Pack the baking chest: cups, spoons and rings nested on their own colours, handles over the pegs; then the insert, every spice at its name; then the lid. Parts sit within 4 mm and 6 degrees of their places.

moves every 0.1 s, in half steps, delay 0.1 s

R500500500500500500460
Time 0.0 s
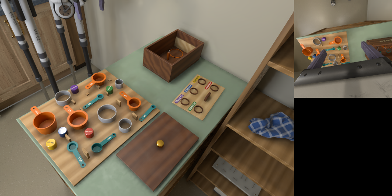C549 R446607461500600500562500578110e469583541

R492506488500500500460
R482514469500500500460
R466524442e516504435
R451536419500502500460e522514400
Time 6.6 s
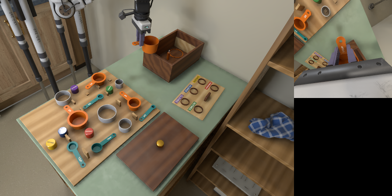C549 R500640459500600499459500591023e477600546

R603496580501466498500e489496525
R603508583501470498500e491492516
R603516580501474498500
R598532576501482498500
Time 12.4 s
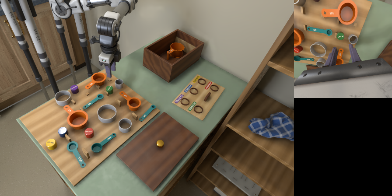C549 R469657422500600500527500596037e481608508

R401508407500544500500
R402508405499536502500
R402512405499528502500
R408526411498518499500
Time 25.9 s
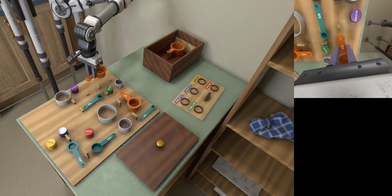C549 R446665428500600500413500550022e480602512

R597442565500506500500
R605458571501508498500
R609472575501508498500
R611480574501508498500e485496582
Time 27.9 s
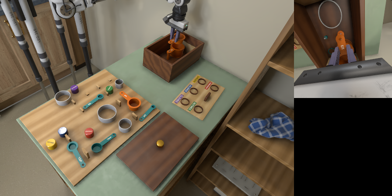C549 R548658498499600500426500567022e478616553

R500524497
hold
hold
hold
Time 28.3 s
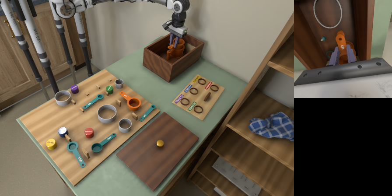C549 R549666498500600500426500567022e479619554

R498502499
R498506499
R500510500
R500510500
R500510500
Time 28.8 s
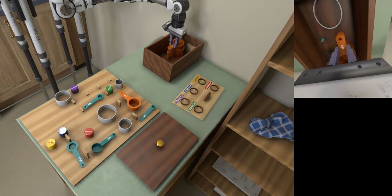C549 R549668498500600500426500567022e479620554

R500510500
R500512500
R500512500
R500510500
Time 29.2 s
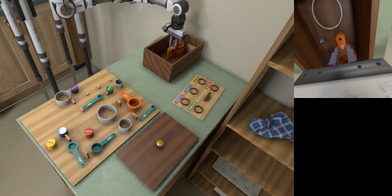C549 R549670498500600500426500567022e479621554

R500510500
R500508500
hold
hold
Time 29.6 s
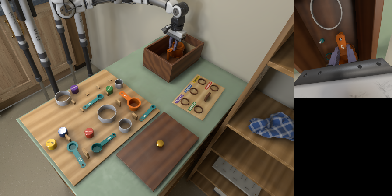C549 R549672498500600500426500567022e479622555

hold
R500500500500500500510
R500500500500500500508
hold
hold
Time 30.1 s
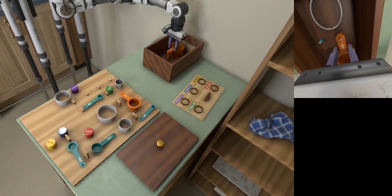C549 R549672498500600500426500567033e479622555

hold
hold
hold
hold
R500478500
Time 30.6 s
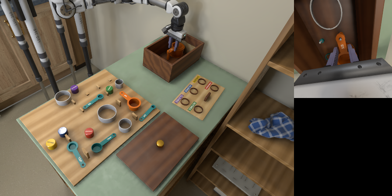C549 R549672498500600500426500567030e479622555

R497452497
R489430482
R476422464500504500500
R458434435500514500500
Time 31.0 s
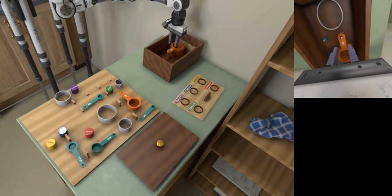C549 R547661496500600500426500567030e479618554

R444452415500526500507
R434474402500544500500
R429490395500558500500
R428502394500564500500
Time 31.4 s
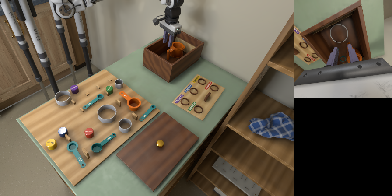C549 R535652478500600500445500583030e479612548

R429508395499566502500
R429514395499568502500
R431516393500568500500
R428516394500568500500
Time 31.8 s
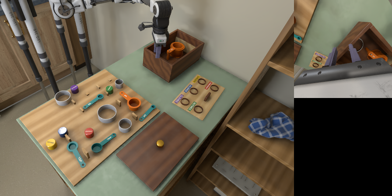C549 R520654455500600500491500600037e482613537

R429514395500566500500
R429514395500566500500
R429516395500566500500
R429518395500560500500
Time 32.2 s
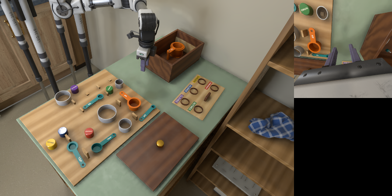C549 R507657435501600500533500594037e484614521

R431522396499550502500
R437534404499532502500
R446548419500518500500
R465550446
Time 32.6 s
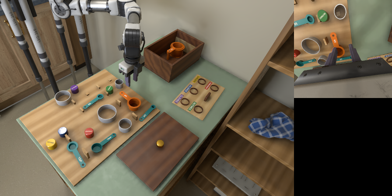C549 R493662414500600500565500576037e482617502

R482544474
R495526493
R498508499
hold
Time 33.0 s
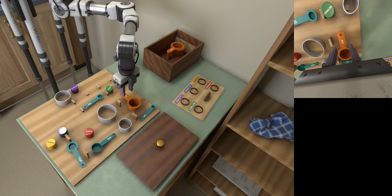C549 R488671406500600500567500574037e481621496

R500500500
R500504500
R503520500
R503536500
R503538500
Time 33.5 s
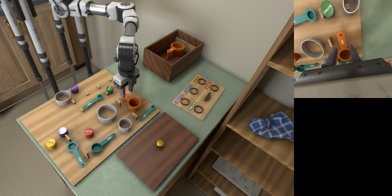C549 R488674406500600500567500574037e481622496

R502532501
R500522500
R500514500
R500506500
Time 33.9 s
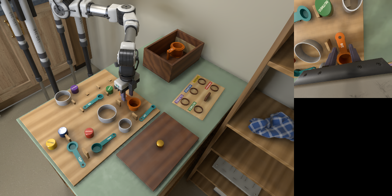C549 R488680406500600500567500574037e482625496

R500502500
R500500500500500500483
hold
hold
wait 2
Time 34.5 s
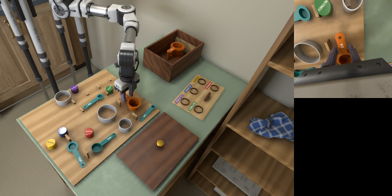C549 R488680406500600500567500574032e482626496

hold
hold
R500500500500500500497
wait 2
R500476500
R502450504
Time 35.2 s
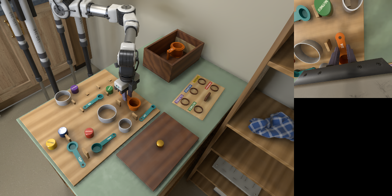C549 R488680406500600500567500574023e482626496

R511422515e501468508
R522406532500496500500
R538408557500484500500
R551420575500472500500
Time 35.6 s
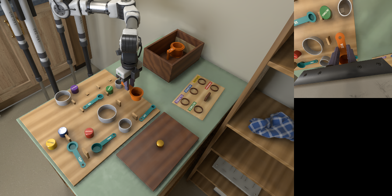C549 R491663411500600500565500576023e482619499

R562438590500458500500
R566452598500444500500
R571466605500436500500
R572476606500434500500
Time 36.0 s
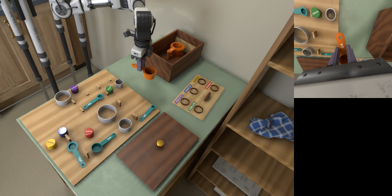C549 R504651430500600499536500593023e483612514

R572486609502434501500
R572490609502434501500
R574492608500434500500
R574494608500434500500
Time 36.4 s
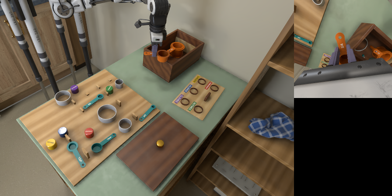C549 R520647453500600500488500599023e483610531

R572496609500434500500
R572496609501436498500
R574500608501440498500
R572508606500450500500
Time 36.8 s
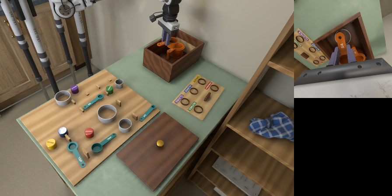C549 R535647477500600500443500582023e480609544

R567528600500466500500
R558546589500480500500
R539564559
R521572531501498498500
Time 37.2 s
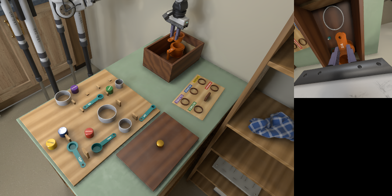C549 R548653497499600499426500567023e479612551

R508562509
R502544501
R498522499
hold
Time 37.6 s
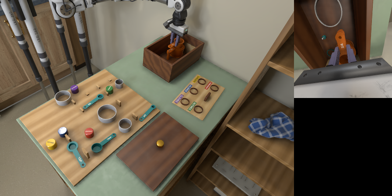C549 R550665499500600500426500567023e479618554

hold
R500500500
R500504500
R499508502
R499510502
R500510500
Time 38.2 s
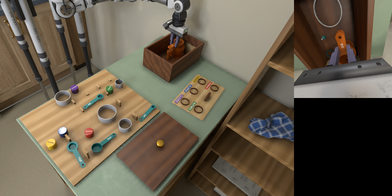C549 R550666499500600500426500567023e479619554

R500512500
R500512500
R500510500
R500510500
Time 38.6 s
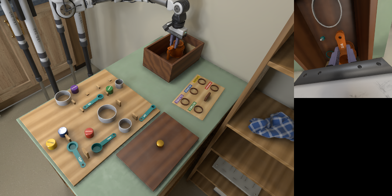C549 R550669499500600500426500567023e479620555

R500510500
R500510500
R500506500
hold
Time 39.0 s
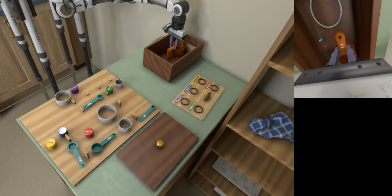C549 R550671499500600500426500567023e479621555

hold
R500500500500500500508
hold
hold
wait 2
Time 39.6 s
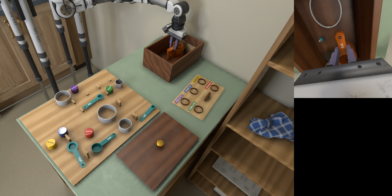C549 R550671499500600500426500567029e479621555

hold
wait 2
R500480500
R500456500
R500432500
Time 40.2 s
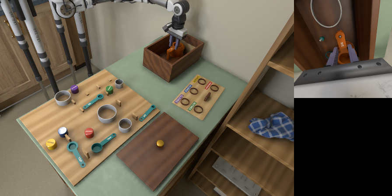C549 R550668499500600500426500567031e479620555

R500420500
R502428501
R500450500
R500474500
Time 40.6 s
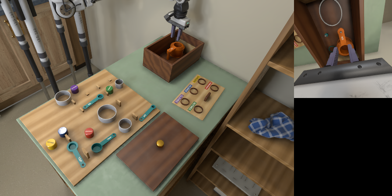C549 R550654499500600500426500567031e478613552

hold
hold
hold
B503500500
B514501500
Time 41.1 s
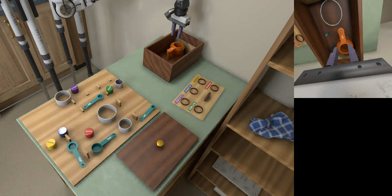C549 R550651499500600500426500567031e478611552

B528503500
B542505500
B553506501
B559506501
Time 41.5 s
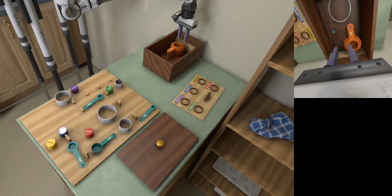C549 R561651492500600500426500567031e487611546

B561506501
B558506500
B551505500
B540504500
